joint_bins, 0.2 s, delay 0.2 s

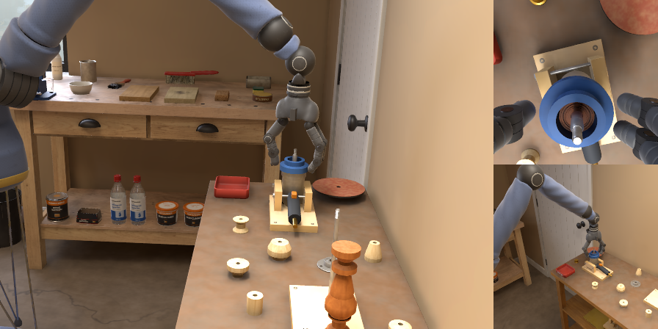R joints -19 147 -49 97 -7 46 -170, 488 -890 1006, 1 0 -100, 33 -94 0, 81, tips 0 -53 177, 15 51 178, -15 51 178. Torso joints 579. Base. Camera -795 -1696 1504, 76 57 -32, 61 -79 4

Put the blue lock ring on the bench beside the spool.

128 128 128 128 128 128 128 120 128 132 128 128 124 128 128 124 128 128 128 128 128
